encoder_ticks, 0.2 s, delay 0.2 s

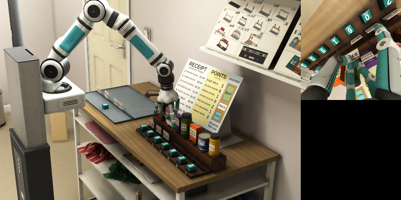R joints 38 31 104 6 40 -40, 505 -323 159, 11 0 -99, 99 -4 11, 1, tips 0 -7 146, 90 -29 145, 6 7 147, -6 7 148, -89 -29 145. Torso joints 779. Base. Camera -550 -1974 1003, 46 81 -36, 87 -50 0
2479,2399,3235,2121,2504,1591,1,0,-7,146,90,-29,145,6,7,147,-6,7,148,-89,-29,145,779,0,0,2048

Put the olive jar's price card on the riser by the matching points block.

2516,2488,3173,2123,2475,1552,0,0,0,142,89,-29,146,0,0,142,1,-1,142,-89,-29,145,779,0,0,2048
